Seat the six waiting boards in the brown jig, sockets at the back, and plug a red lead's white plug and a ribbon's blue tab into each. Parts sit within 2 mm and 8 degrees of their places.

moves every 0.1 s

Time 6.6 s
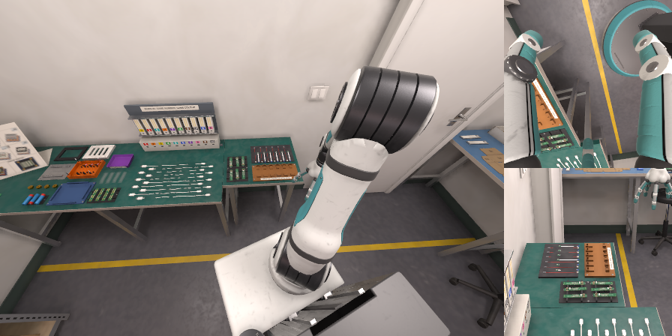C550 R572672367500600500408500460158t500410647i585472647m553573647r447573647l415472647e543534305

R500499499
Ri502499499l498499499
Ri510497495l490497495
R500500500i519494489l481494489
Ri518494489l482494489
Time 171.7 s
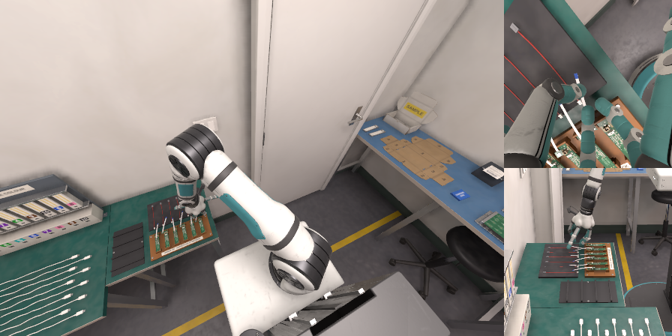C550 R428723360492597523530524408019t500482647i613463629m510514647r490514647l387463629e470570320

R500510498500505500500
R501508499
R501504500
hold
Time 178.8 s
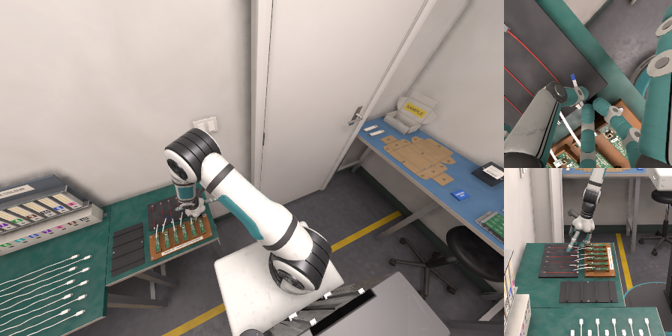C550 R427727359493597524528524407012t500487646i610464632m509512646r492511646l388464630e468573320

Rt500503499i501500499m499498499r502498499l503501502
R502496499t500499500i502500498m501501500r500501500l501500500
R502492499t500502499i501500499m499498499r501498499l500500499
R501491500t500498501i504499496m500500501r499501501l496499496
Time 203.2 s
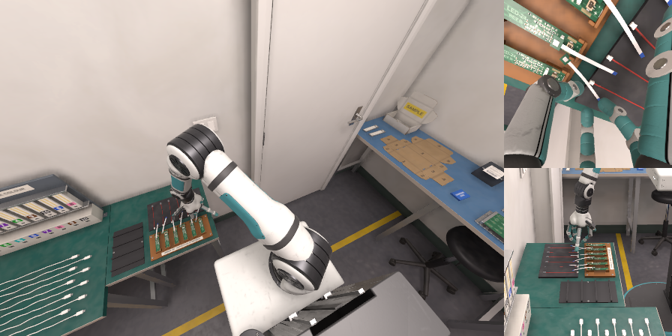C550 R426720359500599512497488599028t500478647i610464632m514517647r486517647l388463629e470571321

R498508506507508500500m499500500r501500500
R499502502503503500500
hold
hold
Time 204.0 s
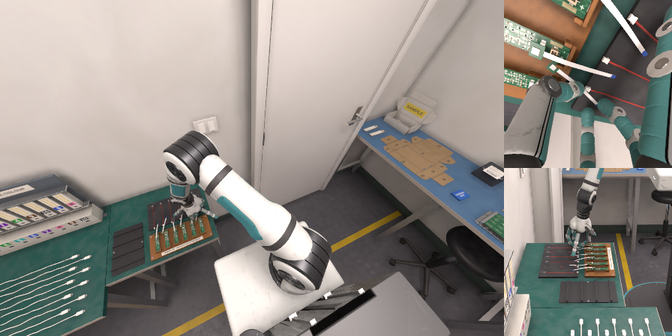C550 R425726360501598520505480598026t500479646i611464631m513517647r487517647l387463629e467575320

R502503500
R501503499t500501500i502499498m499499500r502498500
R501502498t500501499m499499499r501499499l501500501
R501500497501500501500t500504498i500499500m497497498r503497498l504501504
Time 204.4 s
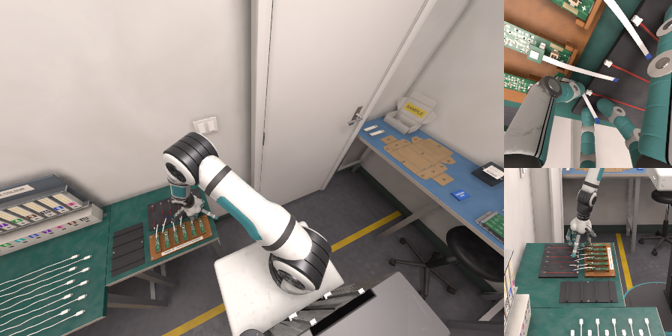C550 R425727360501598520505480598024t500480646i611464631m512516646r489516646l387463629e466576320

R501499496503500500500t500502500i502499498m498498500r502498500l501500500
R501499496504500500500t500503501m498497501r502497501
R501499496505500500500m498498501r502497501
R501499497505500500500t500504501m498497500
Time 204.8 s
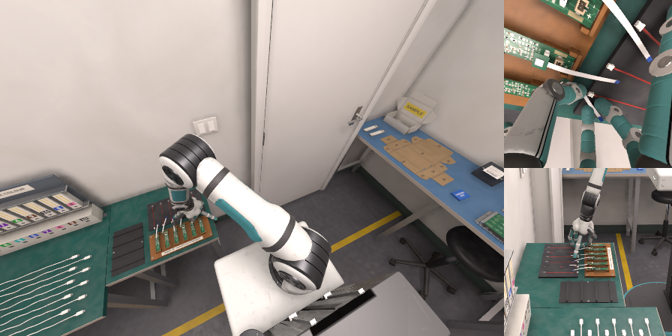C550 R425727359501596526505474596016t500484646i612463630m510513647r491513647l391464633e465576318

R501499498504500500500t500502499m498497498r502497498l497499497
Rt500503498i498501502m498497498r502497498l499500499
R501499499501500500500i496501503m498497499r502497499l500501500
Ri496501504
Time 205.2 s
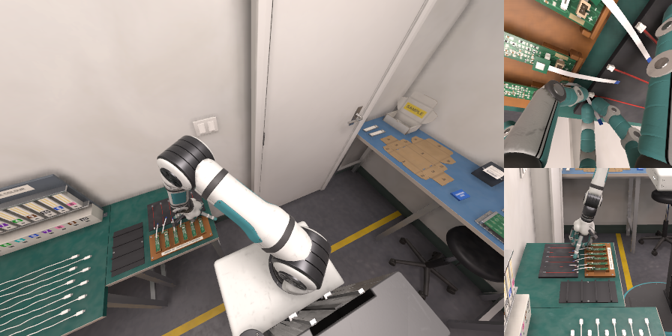C550 R425727358501596529505471596009t500487645i608465633m508510645r493510646l394466635e464576317

Rt500501500l499500500
Ri499500500l499499499
hold
Ri498501502l501500500
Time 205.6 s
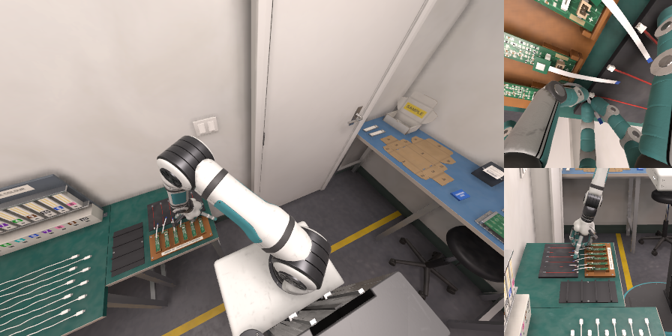C550 R425727358501596529505471596008t500488645i606465635m507509645r493509646l394465635e464576317

Ri496502503
Rl502501502
Ri499501501l503501502
R502497500498500500500i498500501
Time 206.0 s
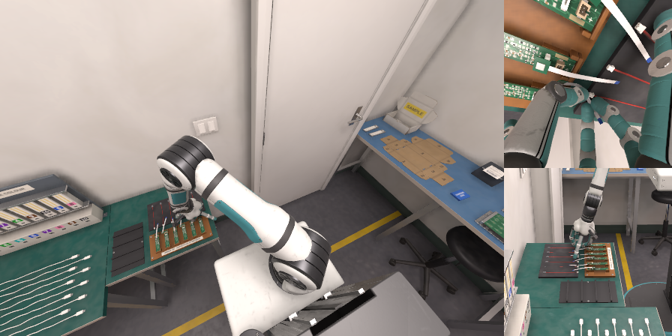C550 R425727358501596529505471596008t500488645i604467637m507509645r493509646l397467637e464576317

R502494501495500500500l501500500
R501492502493500500500l501500500
R501491501490500500500
R502490501488500501500
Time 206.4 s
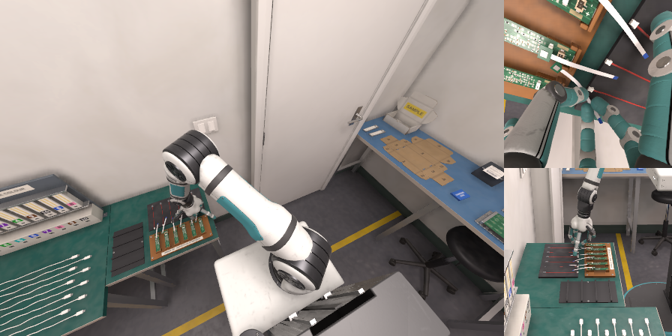C550 R425724359501599516505484599008t500488645i601467638m507509645r493509646l399467638e467574320

R501489502487500501500t500498502i506498496m501502501r499503501l494498496
R501489501486500501500i510497492m501503501l491497493
R501490499488500501500t500499501i510497492l492498494
R501494498493500501500m500501500l493498495
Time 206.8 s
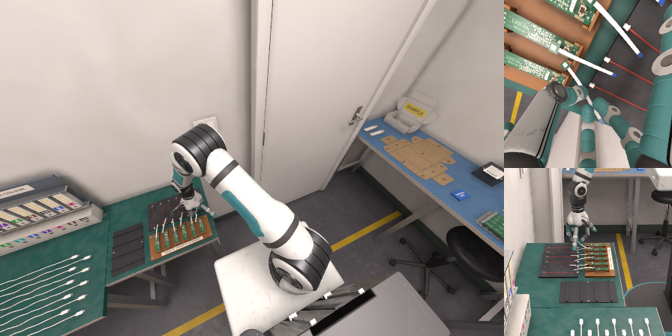C550 R425720358500600499505501600012t500486647i610464632m508511646r492511647l391465632e471573324

R501497499498500500500
hold
hold
Rr500499500
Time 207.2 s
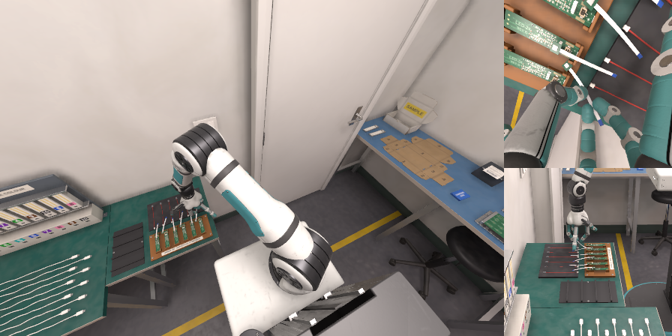C550 R425720358500600498505502600012t500486646i613463629m508512646r492512647l388464630e471573324

hold
R501498500499500500500
R501493499493500500500
R501490499489500501500
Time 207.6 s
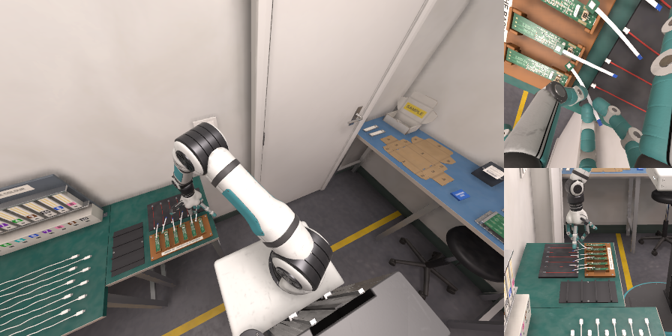C550 R425718358500600491505509599012t500486646i613463629m508512646r492511647l389464630e472573325

R501493500492500501500
R501497499
hold
hold
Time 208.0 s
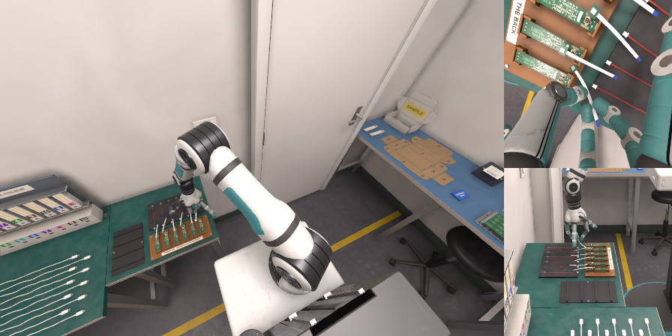C550 R425717358499599486505514599012t500486646i613463629m508512646r492511647l389464630e473573327

hold
hold
hold
hold
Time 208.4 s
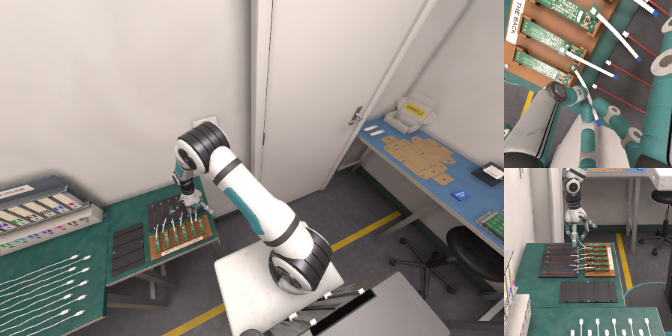C550 R425717358499599486505514599012t500486646i613463629m508512646r492511647l389464630e473573327

hold
R501498500496500500500t500501500m500499500r501498500
R501497500492500501500t500505500m498497500r503496500
R502497501491500501500
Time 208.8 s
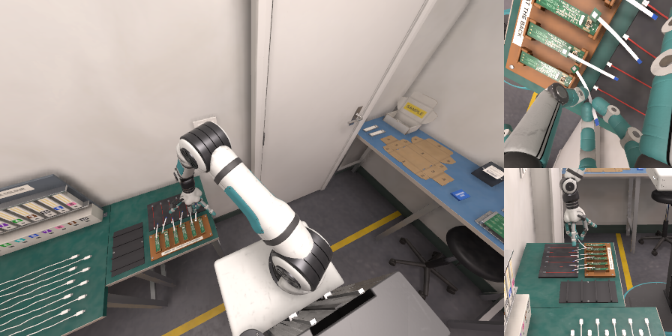C550 R425716358499598480505520598009t500488647i613463629m508511646r493510647l389464631e473575329

R502497501492500501500t500505500m497496500r504495499
R501497500495500500500t500505500m497496500r505494502
Rt500505500m496496500r505494501
R501497498t500505500m495495502r506493498
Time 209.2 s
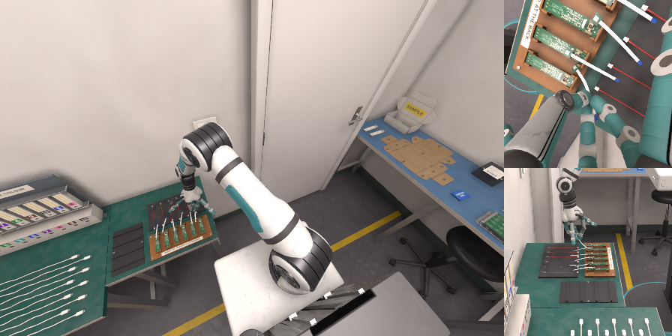C550 R425716358499596473505527596000t500494647i613463629m506507648r495506651l389464631e474577331

R501495498t500506500m494494500
R501494498t500507499m494493498
R502494498m495495497r504496498
R502495498t500508495i497501502m493493496r507493496l501500501
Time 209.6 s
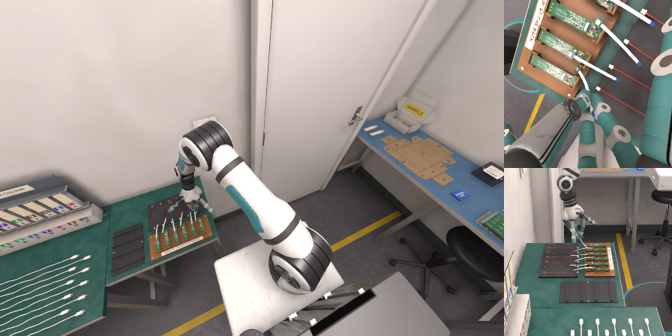C550 R425713357499596473505527596000t500495649i613463629m506505651r494505651l389464631e474575330

R501495498t500508494i495502505l503501503
Ri494502505l505502504
Ri494502505l505502504
Rl504501503
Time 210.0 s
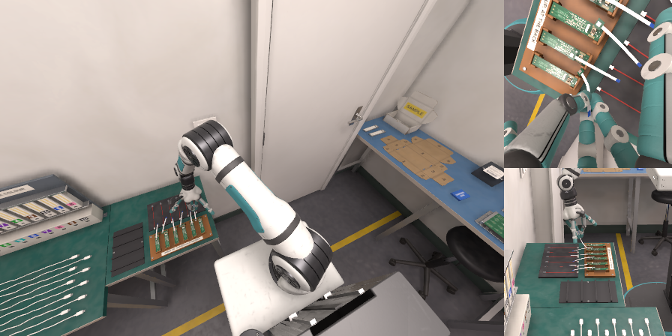C550 R425713357499596473505527596000t500495648i605466636m506504650r495504650l394466635e474574329

Rt500508496l505502504
Rl506502504
R501498499l504501503
R501492498l503501502
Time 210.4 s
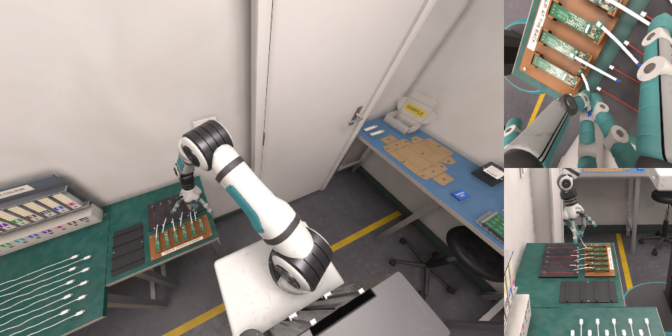C550 R425712356499596473505527596000t500495648i600467640m506504650r495504650l399467639e474574329

R502486497i504499497l503501502
R503484496500496500500l502500501
R504486494500492500500l501500501
R505491492500488500500l501500500
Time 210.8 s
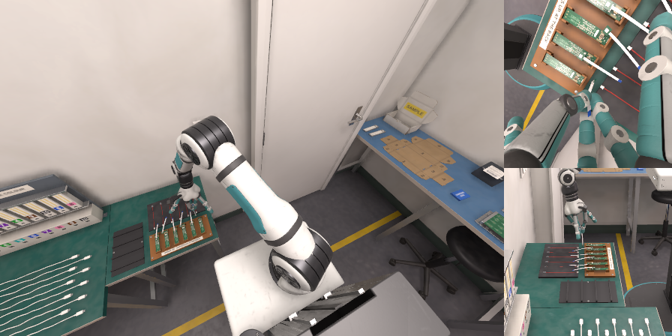C550 R426706355501596473497527596000t500495648i602467639m506504650r495504650l401468640e476570327

R507496491499485500500
R507498491499483500500l500500499
R507498491500483500500l500501500
R508498491500483500500
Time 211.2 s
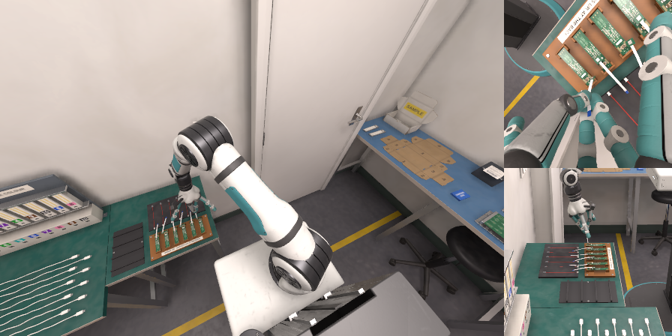C550 R429706351508596473472528592000t500495648i602467639m506504650r495504650l402468640e475568325

R507498491500484500500l500500501
R505499494500490500500
hold
Rl500500499
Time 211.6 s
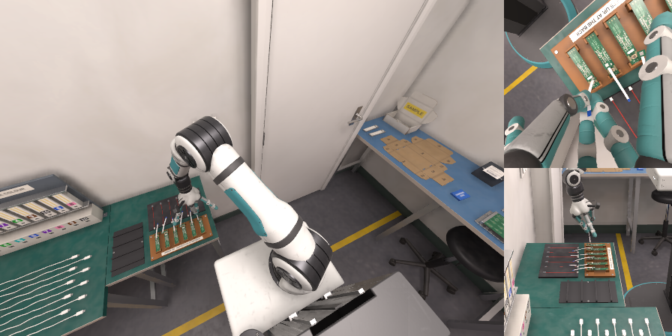C550 R430706349511596474461528588000t500495648i602467639m506504650r495504650l402468641e475567323

Rl498499499
Rl499500499
Rl501500500
Rl499500499
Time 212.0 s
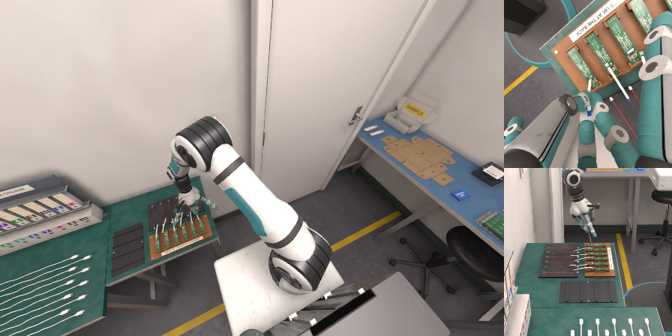C550 R430706349511596474462528588000t500495648i602467639m506504650r495504650l402468640e475568323

Rl501500500
hold
hold
hold
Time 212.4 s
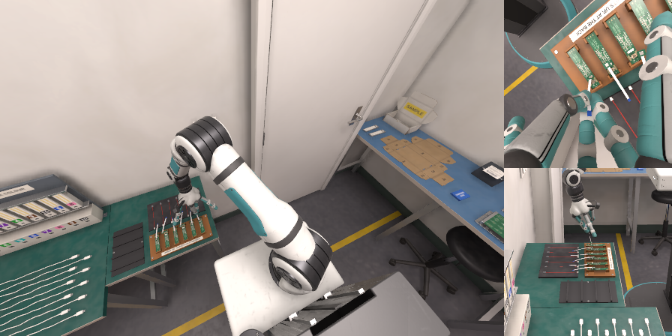C550 R430706349511596474462528588000t500495648i602467639m506504650r495504650l403468641e475568323

hold
hold
hold
R503499497
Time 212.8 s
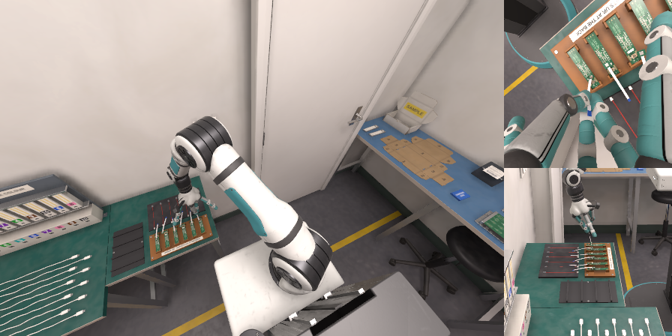C550 R430706349511596474462528588000t500495648i602467638m506504650r495504650l403468641e475568323

R505499495
R504500495
R503502496
R502503498
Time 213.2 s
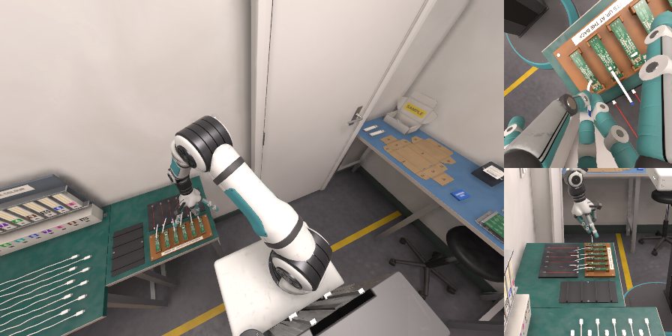C550 R431707347511596474462528588000t500495648i602467638m506504650r495504650l403468641e475567323

R501502500
R500502502
R499503504
R499504505
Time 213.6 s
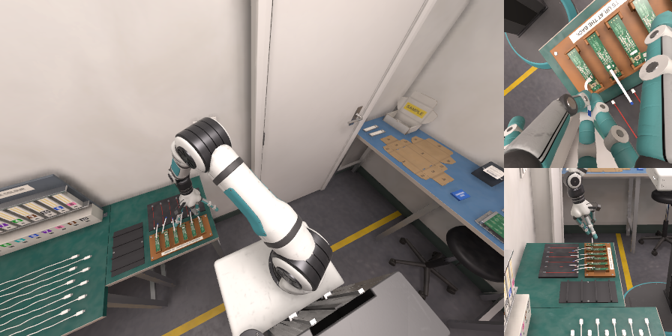C550 R430708348511596474462528588000t500495648i602467638m506504650r495504650l403468641e474569324

R499503505i503499498
R499502503t500504497i504499497m495497498r505497498l496499498
R499501502t500497498i507498494m499503498r500503499l489497493
R500501501t500492498i507497493m502507497r497507497l486495489
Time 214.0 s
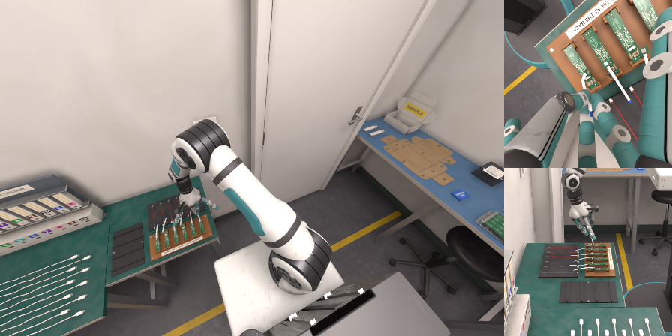C550 R430709350511596474462528588000t500493648i606466636m506504651r494505651l398467638e473570325

R500502501t500492498i507498494m504511498r496509498
R499504504t500494500m502506497r498506497
R498506506i506498494m501503499
R498508507i503499497
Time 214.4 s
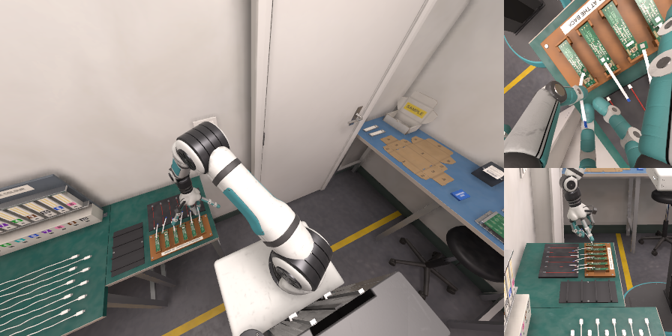C550 R429712352511596474462528588012t500486646i611464631m509511647r492511647l388463629e472573326

R498509507499500500500
R498510507498500499500t500501500i503499497l499500500
R498510506498500499500t500501500
R498510506498500499500i502499498
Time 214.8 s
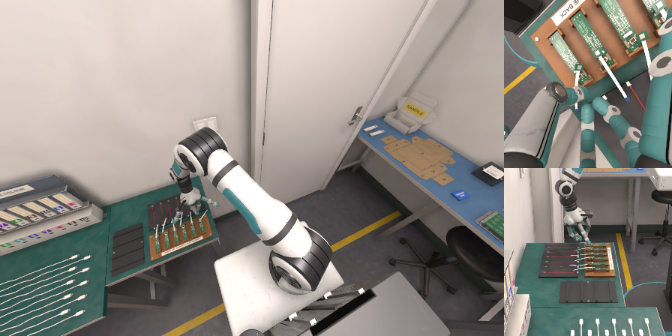C550 R427717355513595472462531587012t500486647i612464630m509511647r491511646l387463629e471579329

R499510505498500499500
R500511503498500500500
R500510502
R500508501499500500500
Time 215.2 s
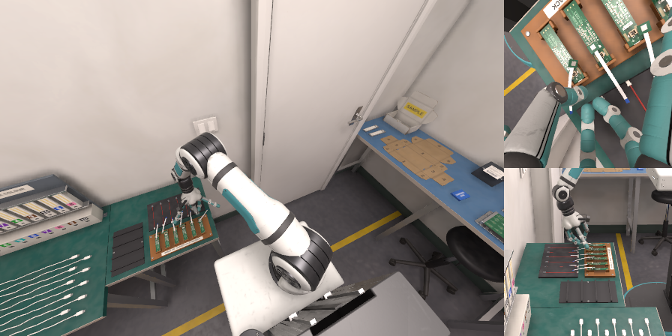C550 R427722357513594469462534586012t500486647i613463629m509511647r491511646l387463629e469585332

R500507501
R501504500
hold
hold
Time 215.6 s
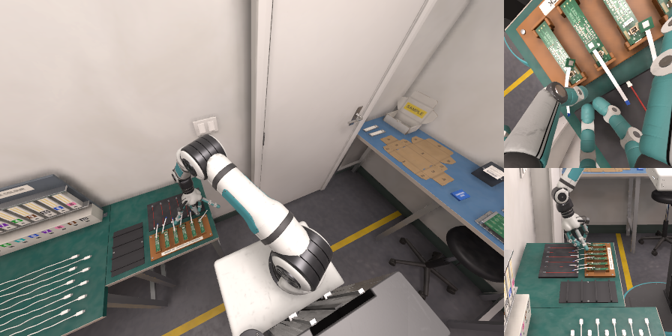C550 R427724357514594468462534586012t500486647i613463629m509511647r491511646l387463629e469588332

hold
hold
hold
hold
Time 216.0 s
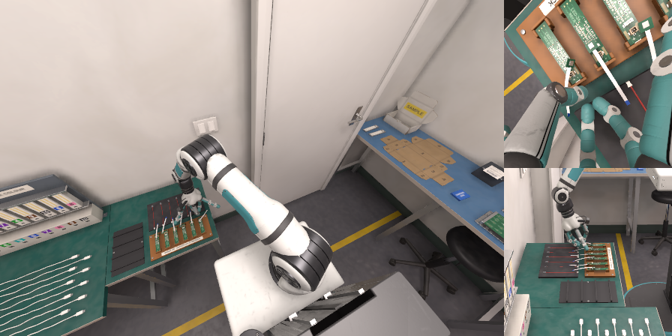C550 R426724357514594469462534586012t500486647i613463629m509511647r491511646l387463629e469588332

hold
hold
hold
hold
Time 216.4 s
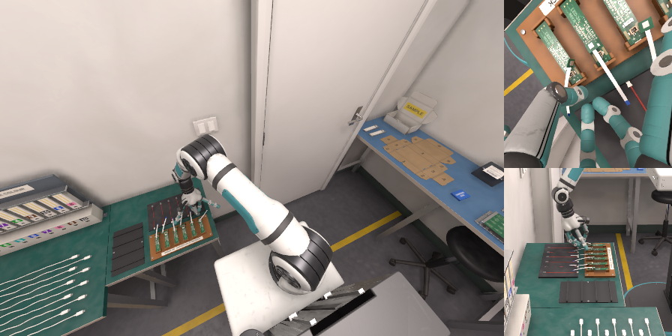C550 R426724357514594469462534586012t500486647i613463629m509511647r491511646l387463629e469588332

hold
hold
hold
R501493500t500498500m501501500r499501500
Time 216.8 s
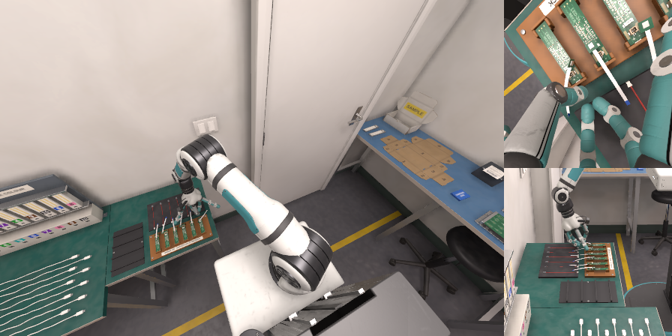C550 R426723357514594469462534586012t500486647i613463629m509511647r491511646l387463629e469588332

R502486500501497501500t500496500m502503500r498503500
R503481500505483503500
R504479499509468505500
R505483498507460505500
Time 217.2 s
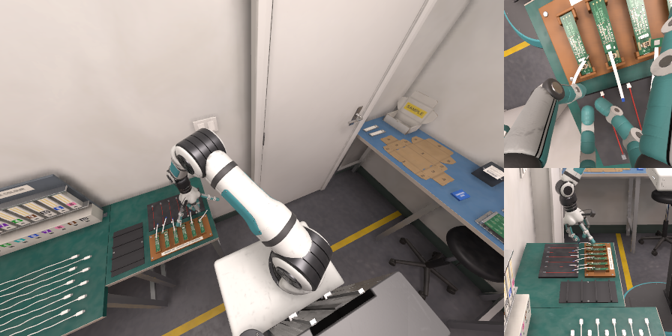C550 R427716357517597482434525571019t500482647i613463629m510514647r490514646l387463629e470579328

R507490499503456503500
R508495500501454502500
R507497500501454501500
R508499499501454500500
